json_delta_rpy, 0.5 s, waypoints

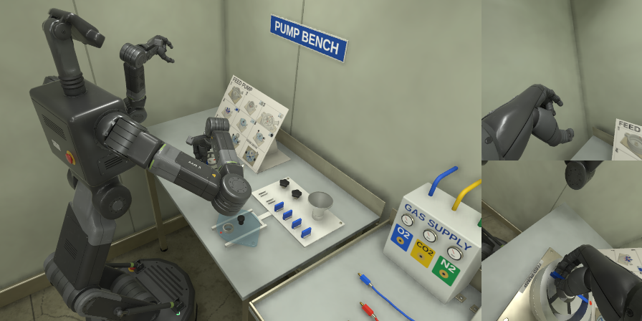R 340 -140 97, 0 -2 -100, 19 98 -2, 3, tips 14 36 125, 23 55 125, 4 54 125, -11 43 56, -22 42 51. L 468 159 429, 76 0 -65, -50 -64 -59, 34, tips 15 -13 124, 15 -81 126, 6 -43 74, -10 -41 66, -21 -39 60. Base. Camera -375 -1004 910, 60 55 -59, 68 -74 0

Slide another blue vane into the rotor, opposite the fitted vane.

{"right": {"position": {"x": -0.2, "y": 0.3, "z": 2.5}, "grip": 0.11, "thumb": {"thumb_x": 0.1, "thumb_y": -4.1, "thumb_z": 0.4}, "index": {"index_x": 0.2, "index_y": 3.5, "index_z": -0.7}, "middle": {"middle_x": -1.1, "middle_y": 4.7, "middle_z": 0.4}, "ring": {"ring_x": 0.3, "ring_y": -0.2, "ring_z": 0.0}, "little": {"little_x": 0.4, "little_y": 0.0, "little_z": 0.1}}, "left": {"position": {"x": 0.0, "y": -0.1, "z": 0.1}, "thumb": {"thumb_x": 0.2, "thumb_y": -0.1, "thumb_z": 0.0}, "middle": {"middle_x": -0.1, "middle_y": -0.1, "middle_z": -0.1}, "ring": {"ring_x": 0.0, "ring_y": 0.0, "ring_z": -0.5}, "little": {"little_x": 0.4, "little_y": -0.5, "little_z": -0.4}}, "base": {"forward": -0.1, "left": -0.2, "turn_left": 0.0}}
